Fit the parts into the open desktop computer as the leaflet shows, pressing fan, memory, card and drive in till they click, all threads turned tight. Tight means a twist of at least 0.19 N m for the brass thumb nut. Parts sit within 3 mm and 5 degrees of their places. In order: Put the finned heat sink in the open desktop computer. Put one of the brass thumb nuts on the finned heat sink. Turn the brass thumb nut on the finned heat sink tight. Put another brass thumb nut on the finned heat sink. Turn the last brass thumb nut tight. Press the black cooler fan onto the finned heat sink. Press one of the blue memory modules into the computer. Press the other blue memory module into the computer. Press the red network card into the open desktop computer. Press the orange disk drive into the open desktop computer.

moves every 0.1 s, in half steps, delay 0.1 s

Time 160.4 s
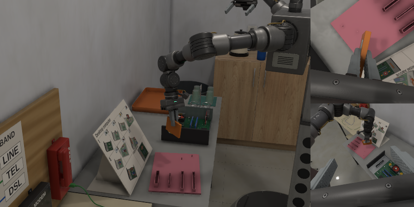C521 R606556740441550437427501569110e653523845 L527677656514597479421498439009e550577633

L545500610501458494500e486502569
L545500612501460494500e488508569
L545502612501460494500e490510569
L543506610499460492500e496512572
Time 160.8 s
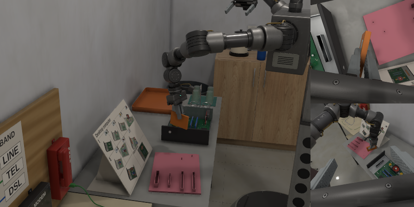C521 R606556740441550437427501569110e653523845 L536678678522596484442500419009e547577647

L543520606497460492500e497526578
L542536598497462492500e502542572
L533554581499468494500e507552563
L525570558498474496500
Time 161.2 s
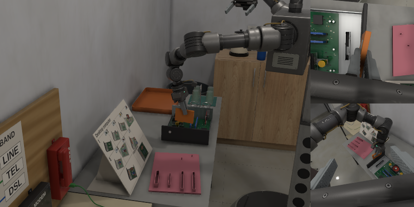C521 R606556740441550437427501569110e653523845 L544681700531594489466501406009e546582662

L513570533498484498500
L505560514500492500500
L502540502
L502526500
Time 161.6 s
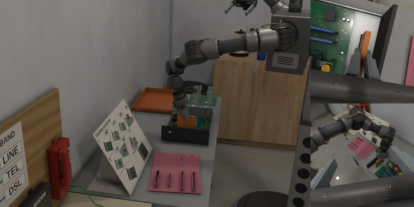C521 R606556740441550437428501569110e653523845 L547694708535593492478500402009e548593671

L500512500
L500508500
hold
hold
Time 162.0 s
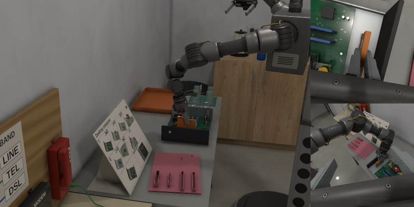C521 R606556740441550437427501569110e653523845 L547698708534594493478501402009e549596671

hold
hold
L500502498
L500504498
L500506498
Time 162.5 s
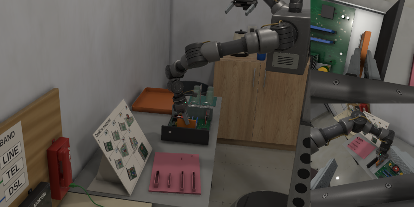C521 R606556740441550437427501569110e653523845 L547699708534594493478501402009e549596671

L500506500
L500506500
L500508500
L500508500
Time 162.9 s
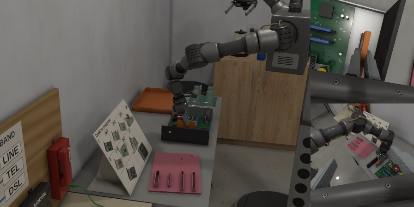C521 R606556740441550437427501569110e653523845 L547700708534594493478501402009e550597672

L500508500
L500506500
hold
hold
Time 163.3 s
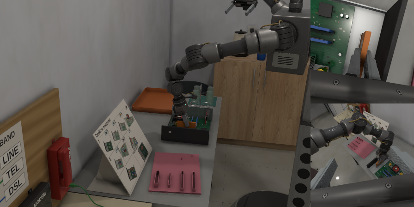C521 R606556740441550437427501569110e653523845 L547702708534594493478501402009e550598672

hold
L500506500
L500512500
L500518500
L500522500
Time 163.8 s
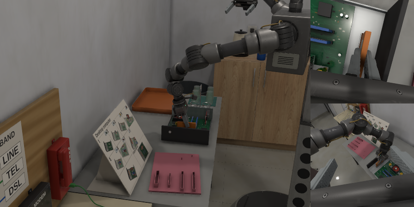C521 R606556740441550437427501569110e653523845 L547703708534594493478501402009e550599673

L498522500
L500522500
L500524500
L500520500
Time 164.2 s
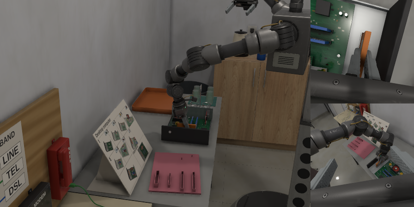C521 R606556740441550437427501569110e653523845 L547706708534594493478500402009e551601675

hold
hold
hold
L498502500
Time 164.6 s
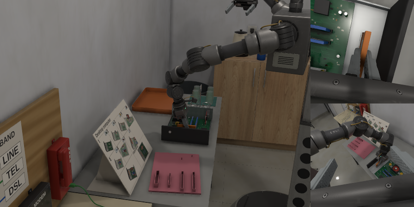C521 R606556740441550437427501569110e653523845 L547707708534594493478500402009e552602675

L498498500
L498496500
hold
hold
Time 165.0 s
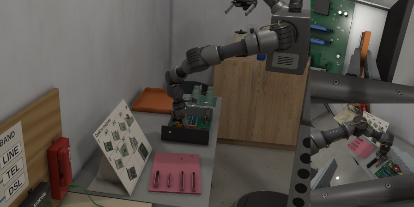C521 R606556740441550437427501569110e653523845 L547707708534594493478500402009e551602674

L500498500
hold
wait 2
L500500500500500500512
hold
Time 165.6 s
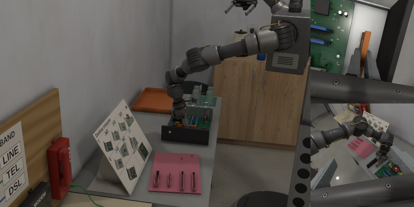C521 R606556740441550437427501569110e653523845 L547707708534594493478501402009e551602674

hold
L502500500
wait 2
L498480500
L498456500500500500505
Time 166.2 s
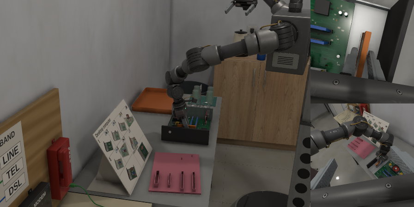C521 R606556740441550437427501569110e653523845 L547707708534594493478500402021e551602674

L502424496
L515406493500500500525
L527400484
L540408479498500498519e487442445
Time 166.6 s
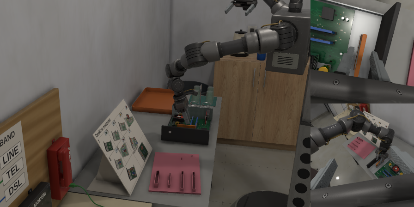C521 R606556740441550437427501569110e653523845 L548694708534594493478500402041e548594668

L542432478e494456449
L538450481500500498505e495470459
L529470486
L519480492
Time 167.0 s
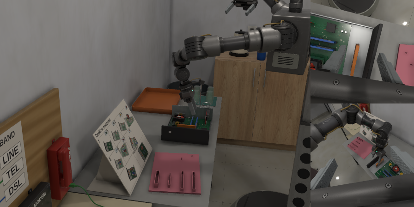C521 R606556740441550437427501569110e653523845 L556679704534594493478500402065e546585658

L510490495
L504494496
hold
hold
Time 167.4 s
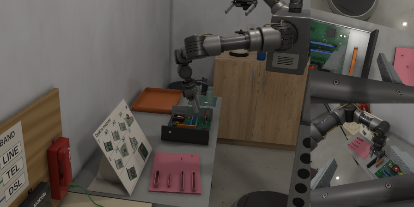C521 R606556740441550437427501569110e653523845 L558676702534594493478500402065e546583655

hold
hold
hold
hold
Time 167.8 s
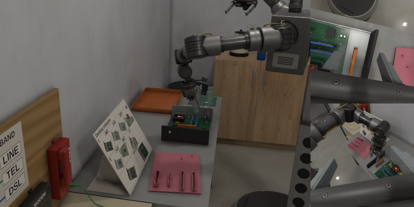C521 R606556740441550437427501569110e653523845 L558676702534594493478500402065e546583655

hold
hold
hold
hold
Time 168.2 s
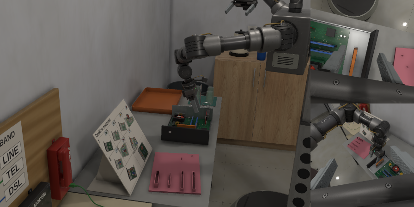C521 R606556740441550437427501569110e653523845 L558676702534594493478500402065e546583655

done
